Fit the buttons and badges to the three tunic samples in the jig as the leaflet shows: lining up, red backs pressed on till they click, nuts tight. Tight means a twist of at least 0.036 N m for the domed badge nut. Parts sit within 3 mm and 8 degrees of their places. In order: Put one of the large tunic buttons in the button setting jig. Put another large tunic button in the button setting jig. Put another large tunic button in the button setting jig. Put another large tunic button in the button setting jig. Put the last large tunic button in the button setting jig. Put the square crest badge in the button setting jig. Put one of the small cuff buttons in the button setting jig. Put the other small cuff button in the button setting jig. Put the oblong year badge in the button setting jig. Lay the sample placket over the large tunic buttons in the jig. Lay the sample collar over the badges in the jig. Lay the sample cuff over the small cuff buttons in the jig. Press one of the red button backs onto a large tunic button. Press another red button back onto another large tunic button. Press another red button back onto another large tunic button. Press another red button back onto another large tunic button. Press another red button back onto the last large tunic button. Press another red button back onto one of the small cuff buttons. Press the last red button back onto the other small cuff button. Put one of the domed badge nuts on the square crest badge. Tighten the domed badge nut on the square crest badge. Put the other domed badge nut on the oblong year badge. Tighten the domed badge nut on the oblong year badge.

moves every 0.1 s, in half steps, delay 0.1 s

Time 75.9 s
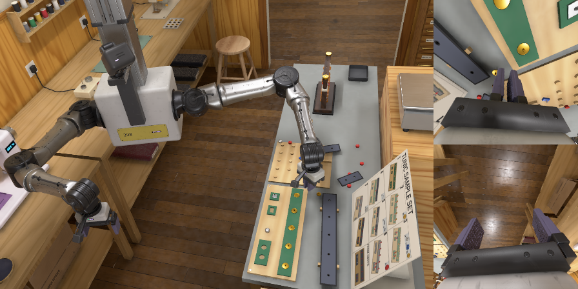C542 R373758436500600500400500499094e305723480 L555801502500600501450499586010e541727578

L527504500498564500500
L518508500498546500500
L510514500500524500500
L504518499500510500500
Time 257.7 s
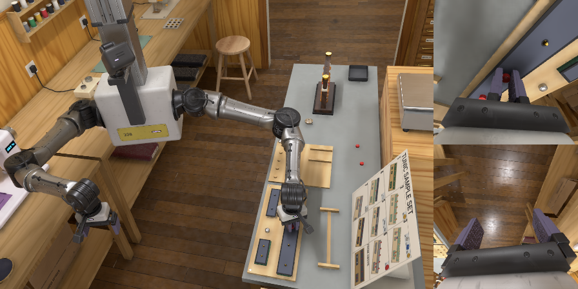C542 R373758436500600500400500499094e305722480 L531809463500600500403500474015e536752544

L500496500
hold
L500496500
hold
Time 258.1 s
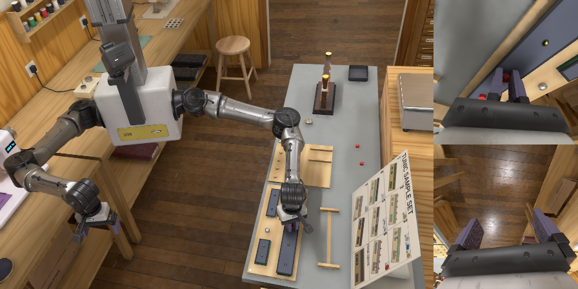C542 R373758436500600500400500499094e305722480 L531809463500600500403500474015e536752544

hold
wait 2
L500502500
L500504500
L500506500
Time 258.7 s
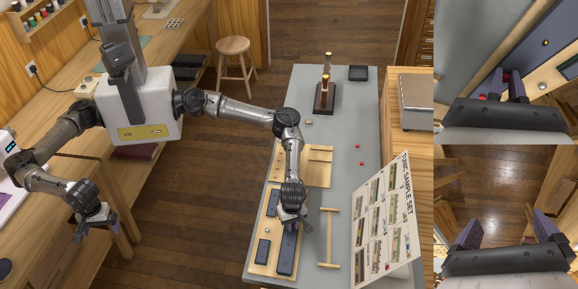C542 R373758436500600500400500499094e305722480 L531809463500600500403500474015e537752544

L500504500500500500510
L500502500500500500506
hold
hold
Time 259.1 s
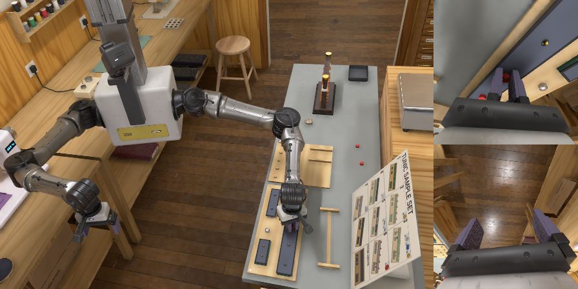C542 R373758436500600500400500499094e305722480 L531809463500600500403500474015e536752544

hold
hold
L500498498
L500486500e502490499
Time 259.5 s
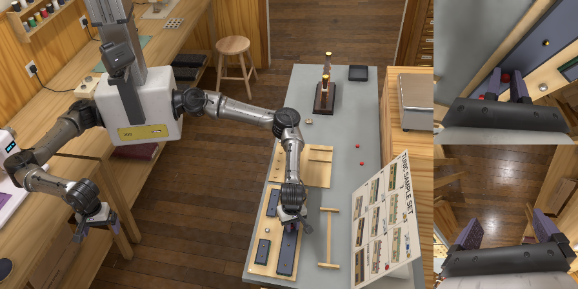C542 R373758436500600500400500499094e305722480 L531809463500600500403500474021e536752544

L502474500e504484501
L505462503500500500503
L512460511500496500500
L528474528500490500500
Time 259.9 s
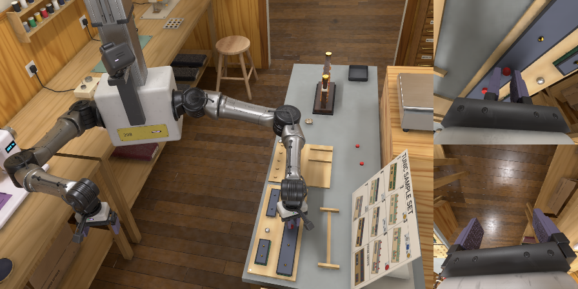C542 R373758436500600500400500499094e305723480 L531803464500600500403500474021e537750544

L547490544500484500500
L566500559500476500500
L577502571500472500500
L581500573500472500500
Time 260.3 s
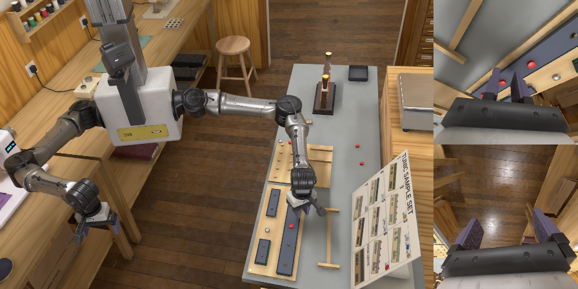C542 R373758436500600500400500499094e305723480 L543801474500600500408500460024e540745553

L581500573500472500500
L581500573500472500500
L580500575500472500500
L582498576500470500500
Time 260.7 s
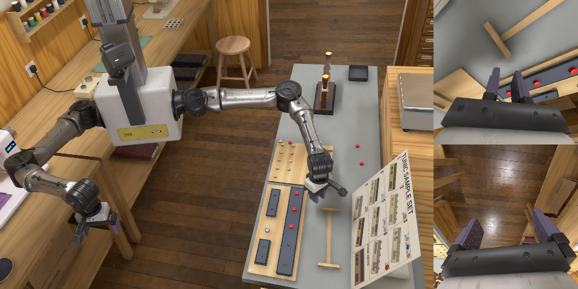C542 R373758436500600500400500499094e305723480 L561801490500600500419500441024e542736566

L583500574500470500500
L581500573500472500500
L581500573500472500500
L581500573500472500500
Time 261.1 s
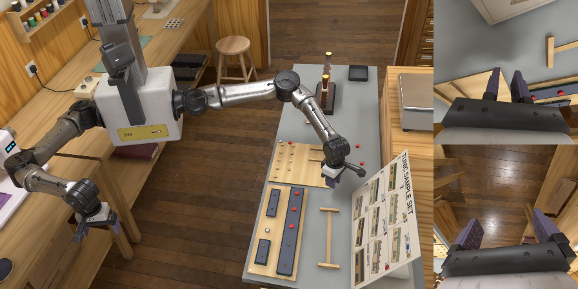C542 R373758436500600500400500499094e305723480 L579801507500600500434499425024e542729574

L581500573500470498500
L581500573502470499500
L581500573502472500500
L579500573500472500500
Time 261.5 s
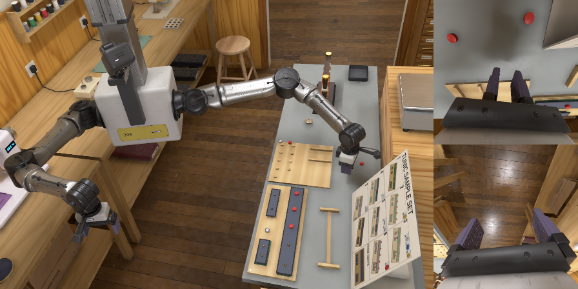C542 R373758436500600500400500499094e305723480 L596801523500600500452500412024e541727577

L577500571500472498500
L565504561500476498500
L550508547500482500500
L532514529500490500500
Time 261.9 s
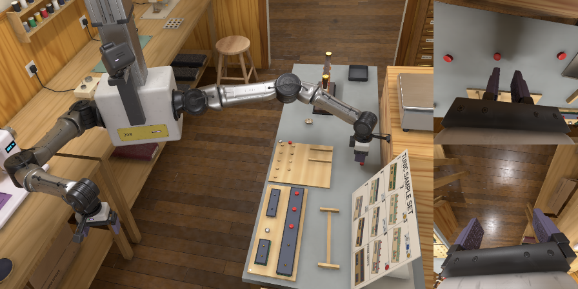C542 R373758436500600500400500499094e305723480 L612801537500600500470500405024e542732574

L516520512500494498500
L505522503
L500520500
L500516500
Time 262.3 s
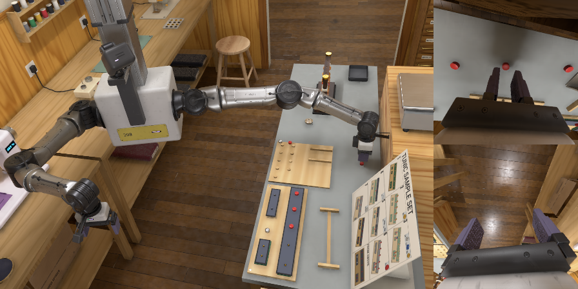C542 R373758436500600500400500499094e305723480 L615805540500600500474500403024e542737570

L500510500
L500506500
L500504500
hold
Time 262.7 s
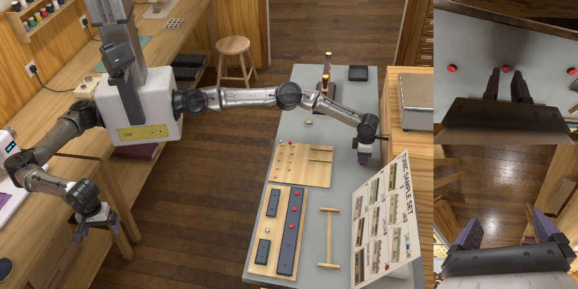C542 R373758436500600500400500499094e305723480 L615808540500600500474500403024e542738569

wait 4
L500502500
L502506500
L502516500
L500524500
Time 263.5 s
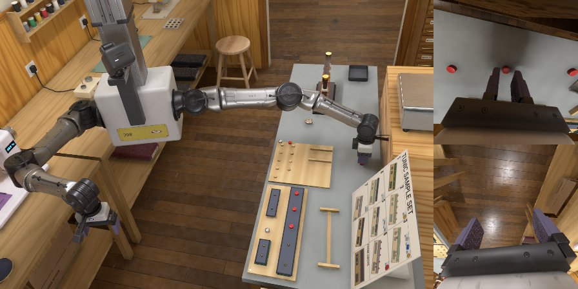C542 R373758436500600500400500499094e305723480 L615808540500600500474500403024e542739568

L500524500
L500520500
L500514498
L500506500
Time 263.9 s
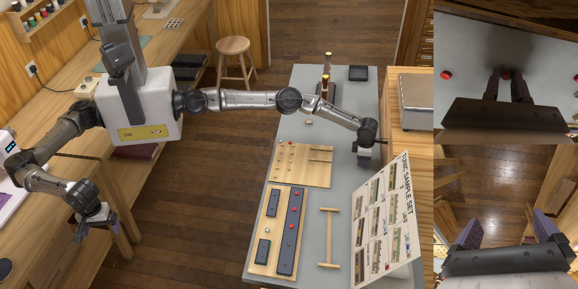C542 R373758436500600500400500499094e305723480 L615813540500600500474500403024e542742566

L500502500
hold
L500500500501500502485
hold
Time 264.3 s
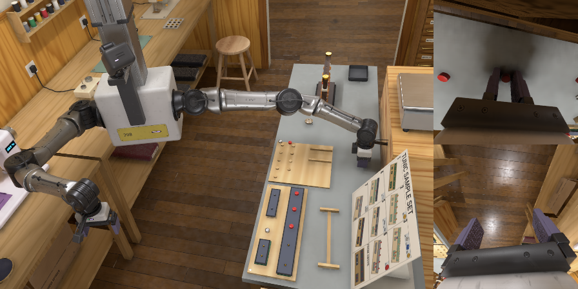C542 R373758436500600500400500499094e305723480 L615814540500600500474500403024e542743565

L500500498500500500500
L500500500
hold
hold
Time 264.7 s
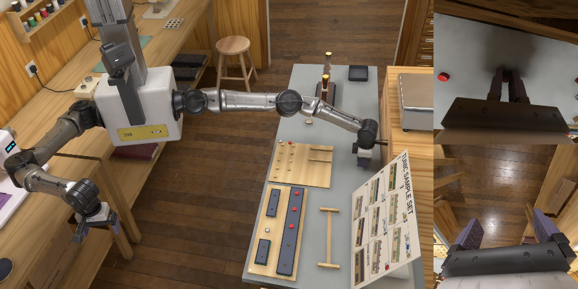C542 R373758436500600500400500499094e305723480 L615814540500600500474500403015e541743565

L500498500
L500488500500500500494
L500474500
L500450500
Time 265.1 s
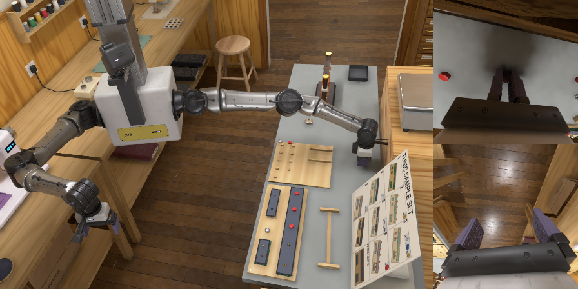C542 R373758436500600500400500499094e305723480 L615813540500600500474500403015e542742565

L499432498
L492442490
L481468479
L461490459
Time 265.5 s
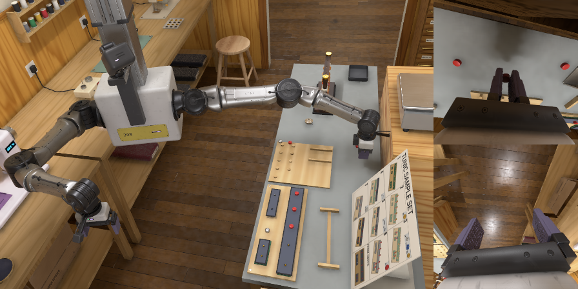C542 R373758436500600500400500499094e305723480 L615801539500600500474500403015e542735571

L443498441e500482525
L431500427
L427500420
L425500420
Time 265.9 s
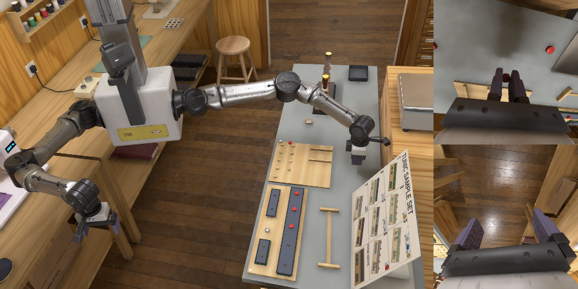C542 R373758436500600500400500499094e305723480 L603800527500600500474500403015e542730576

L424500417
L424500417
L425500420
L425500420
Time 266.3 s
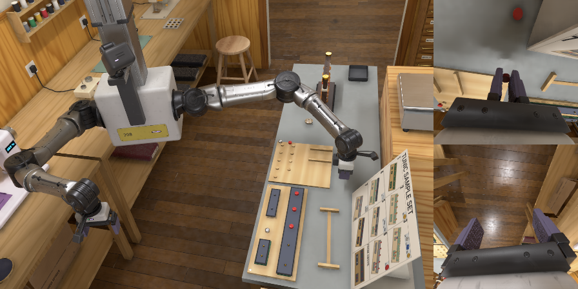C542 R373758436500600500400500499094e305723480 L587799509500600500474500403015e542731574

L426500418
L424502417
L425500420
L425500420
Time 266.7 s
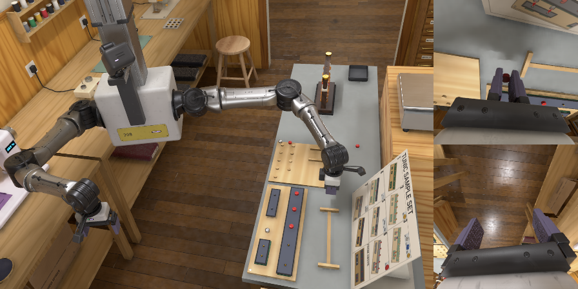C542 R373758436500600500400500499094e305723480 L570800492500600500474500403015e542736566

L424500417
L424500417
L423500419
L425500420
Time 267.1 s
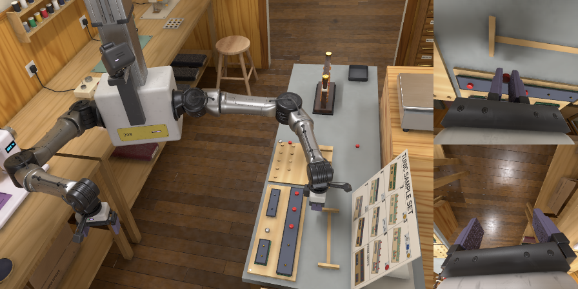C542 R373758436500600500400500499094e305723480 L554799474500600500474500403015e540744554

L425502420
L425502420e471524425
L428500423
L438500433
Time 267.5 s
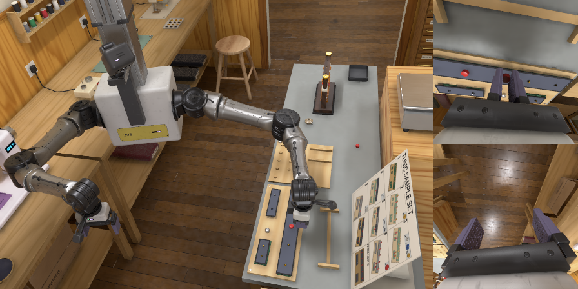C542 R373758436500600500400500499094e305723480 L537800456500600500474500403015e535751538

L449504446
L469508468
L485512484
L497512495
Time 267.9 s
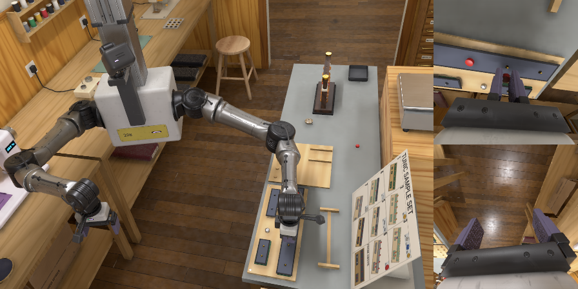C542 R373758436500600500400500499094e305723480 L526800444500600500474500403015e529754526

L500510500
L500508500
L500508500
hold
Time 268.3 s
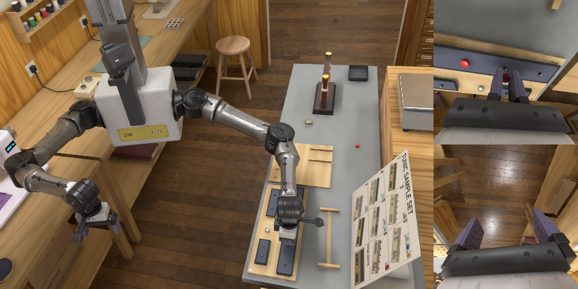C542 R373758436500600500400500499094e305723480 L526803444500600500474500403015e528755525

hold
hold
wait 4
L500502500
L501504502
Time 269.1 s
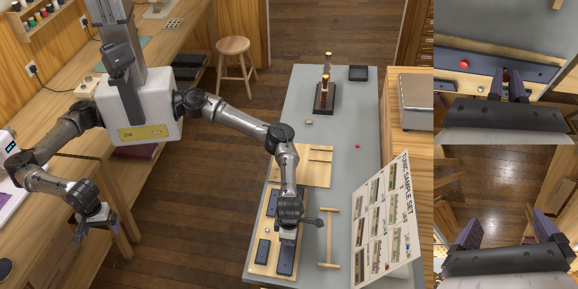C542 R373758436500600500400500499094e305723480 L526803444500600500474500403015e528756525

L501508502
L500512500
L498516500
L500516500
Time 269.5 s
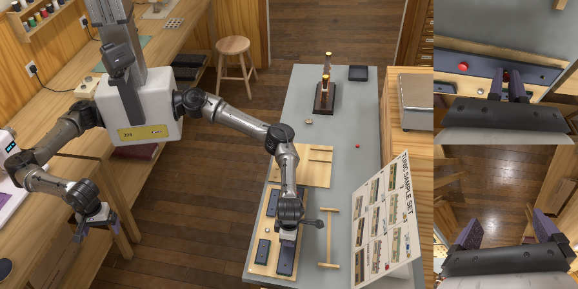C542 R373758436500600500400500499094e305723480 L526805444500600500474500403015e528756525

L500514500
L500510500
L500506500
L500504500
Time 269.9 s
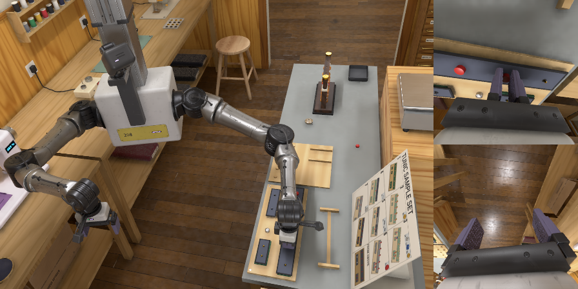C542 R373758436500600500400500499094e305723480 L526808444500600500474500403015e528757525

hold
hold
hold
L500504500
L500508500
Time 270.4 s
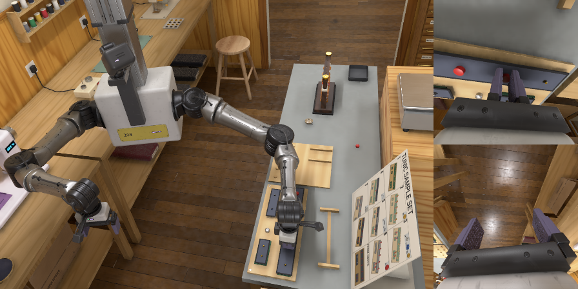C542 R373758436500600500400500499094e305723480 L526808444500600500474500403015e527757525

L500510500
L500512500
L500512500
hold
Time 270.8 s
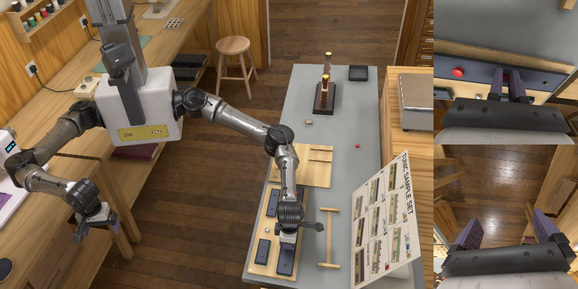C542 R373758436500600500400500499094e305723480 L526809444500600500474500403015e527758525

L498514501
L498512501
L498508501
L498504501
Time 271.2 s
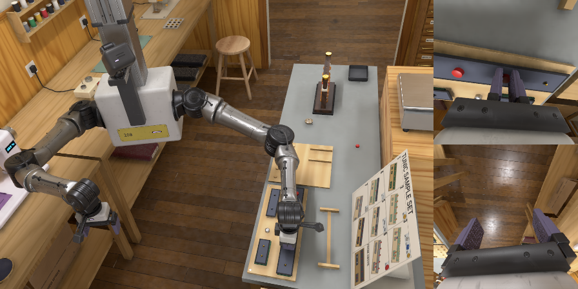C542 R373758436500600500400500499094e305723480 L526809444500600500474500403015e527758525

L498500501
L498496501
L500494500
hold
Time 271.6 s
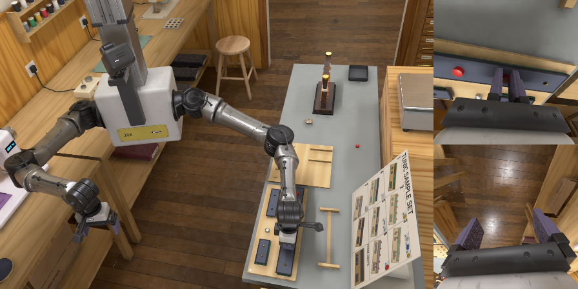C542 R373758436500600500400500499094e305723480 L526809444500600500474500403015e527758525

L500496500
hold
L500500500
hold
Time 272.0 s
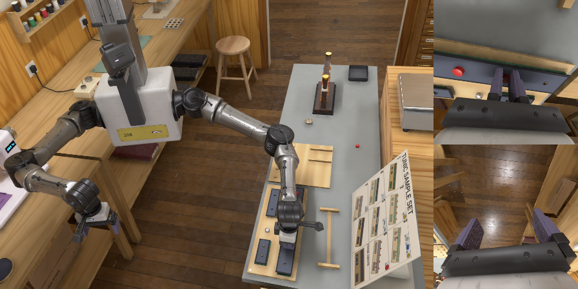C542 R373758436500600500400500499094e305723480 L526808444500600500474500403015e527758525

hold
hold
L500502500
L500506500
L500506500
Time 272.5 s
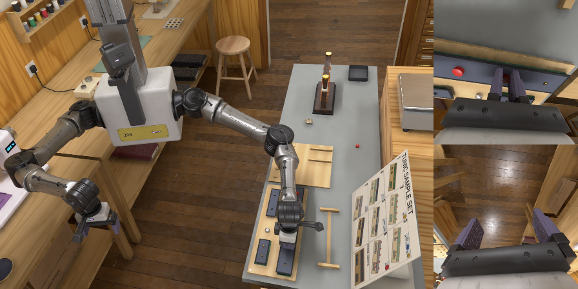C542 R373758436500600500400500499094e305723480 L526809444500600500474500403015e527758525

L500504500500500500510
L500502500500500500506
hold
hold
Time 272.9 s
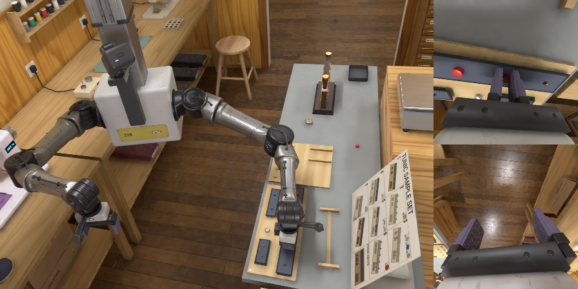C542 R373758436500600500400500499094e305723480 L526809444500600500474500403015e527758525

L500498500
L500486500
L500472500
L502464507500502500500
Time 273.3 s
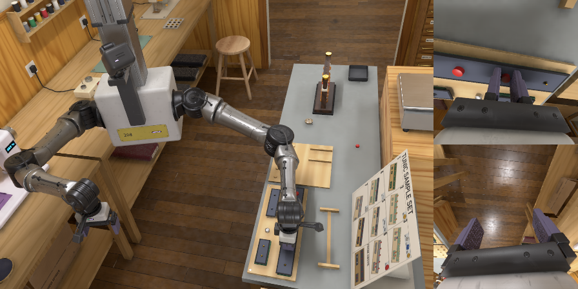C542 R373758436500600500400500499094e305723480 L526808444500600500474500403021e527758525

L504462517500502500503
L505474538500504500500
L509490564500508500500
L513500590500510500500e541470584
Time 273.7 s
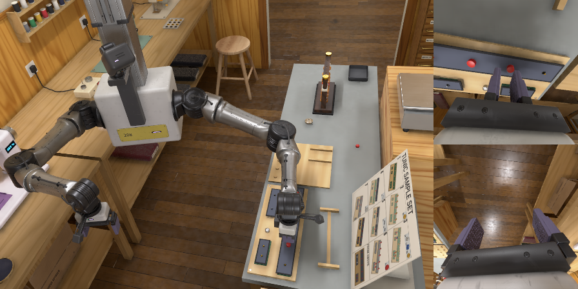C542 R373758436500600500400500499094e305723480 L526801448500600500472500404021e531755530

L514500602500510500500e542458599
L514500609502512500500
L514502611501512502500
L514502611501512502500
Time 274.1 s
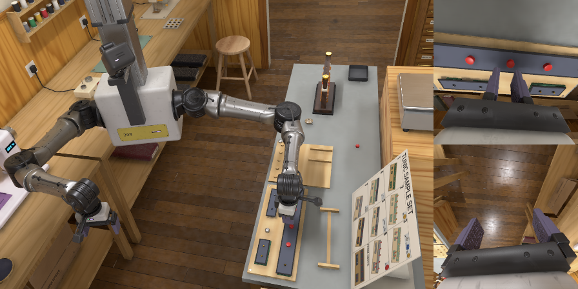C542 R373758436500600500400500499094e305723480 L529801469501600500464500407024e539747550

L516500611500512500500
L516500611500512500500
L516500611501512502500
L516500609501512502500e489432586
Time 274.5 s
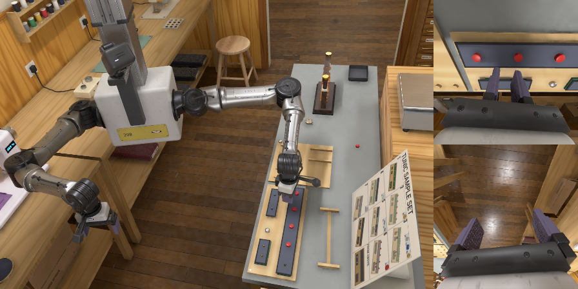C542 R373758436500600500400500499094e305723480 L532801493501600500456500410024e542732571

L516500609500512500500e482436582
L514500611500512500500e476438583
L514500611502512500500e471438577
L514500609500512500500
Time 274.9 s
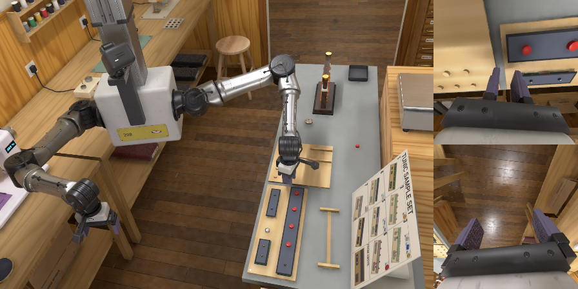C542 R373758436500600500400500499094e305723480 L536801517500600500448500415024e538717590

L514500609500512500500
L516500609501512502500
L516500609501510502500e457462568
L514500609500510500500e452468569
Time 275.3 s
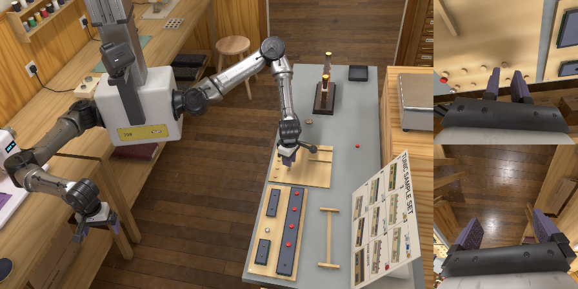C542 R373758436500600500400500499094e305723480 L539801541500600500440500420024e530705605

L514500609500512500500e451470564
L514500609500512500500e450474560
L515500605500512500500e451482558
L513502590502510500500e459492548
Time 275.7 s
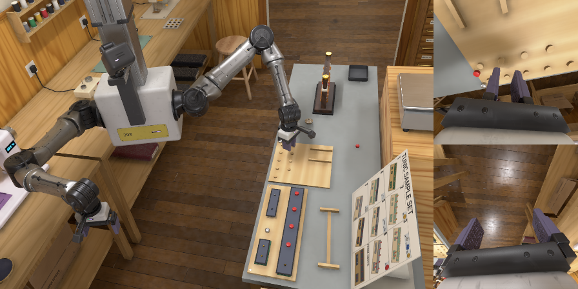C542 R373758436500600500400500499094e305722480 L542801565500600499433499425024e519698620

L509504570502508500500
L506508543
L503512519500502498500
L502514507
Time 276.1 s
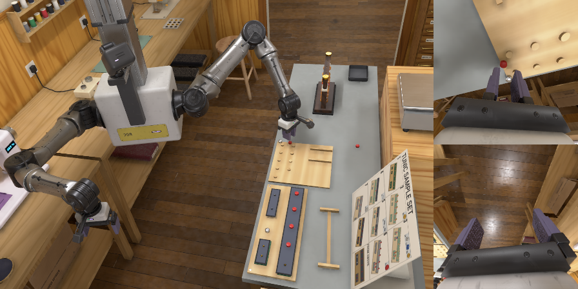C542 R373758436500600500400500499094e305723480 L544802581499600500429499429024e512698628

L500514502500500500500
L500510500
L500508498
hold
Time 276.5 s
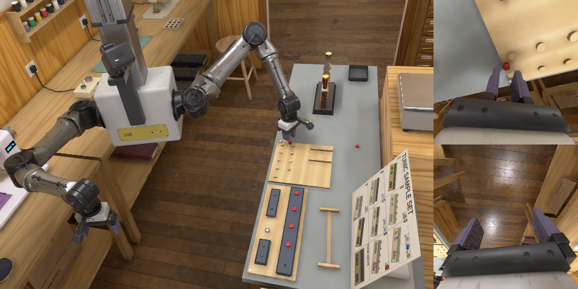C542 R373758436500600500400500499094e305723480 L545805582500600500429500430024e513699627

L500502500
hold
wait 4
L500502500
L500506500
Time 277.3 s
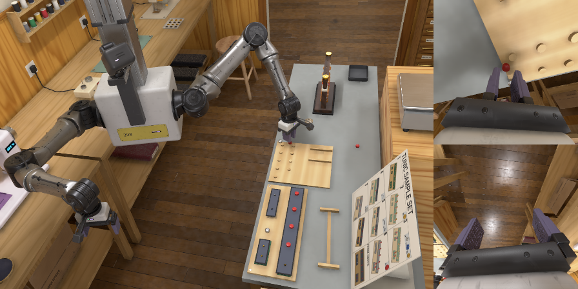C542 R373758436500600500400500499094e305723480 L545806582500600500429500430024e514699627

L500516500
L500524500
L500524500
L500520500
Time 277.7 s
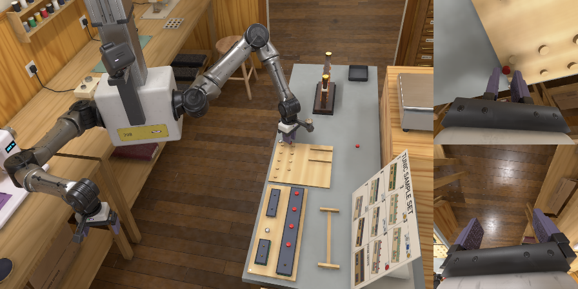C542 R373758436500600500400500499094e305723480 L545809582500600500429500430024e515701626

L502514500
hold
L500502500
L498500500500500500485
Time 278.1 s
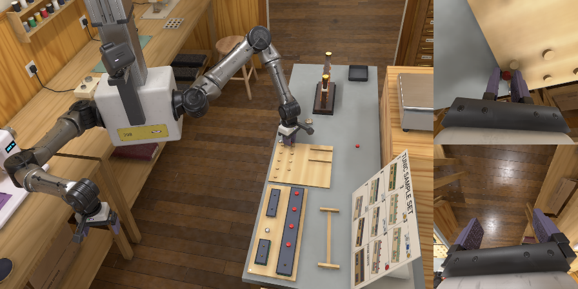C542 R373758436500600500400500499094e305723480 L545812582500600500429500430024e517702625

hold
L500500500
hold
hold
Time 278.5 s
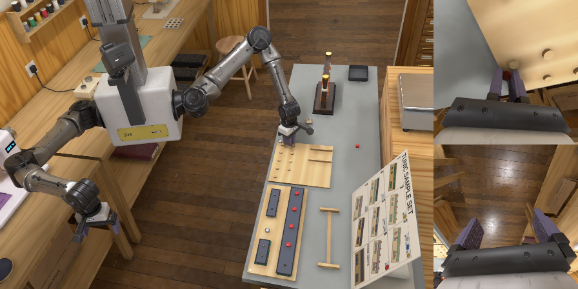C542 R373758436500600500400500499094e305723480 L545812582500600500429500430015e517702625

hold
L500498500
L500488500500500500494
L500474500
L500452498
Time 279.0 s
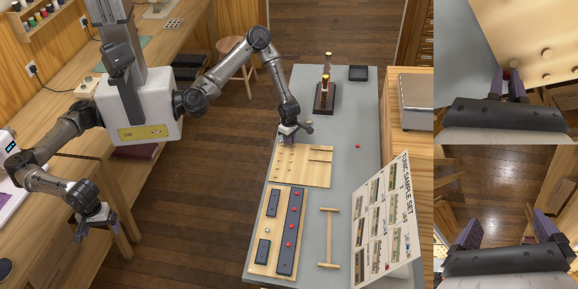C542 R373758436500600500400500499094e305723480 L545810582500600500429500430015e517702625

L499440496e469472517
L497454481
L493478461
L490494434
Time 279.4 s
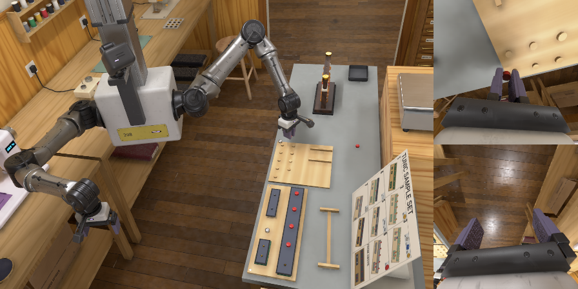C542 R373759436500600500400500499094e305723480 L544800579500600500429500430015e512697628

L485500410
L485500395e548518446
L484500391e551526443
L482500390e550530438
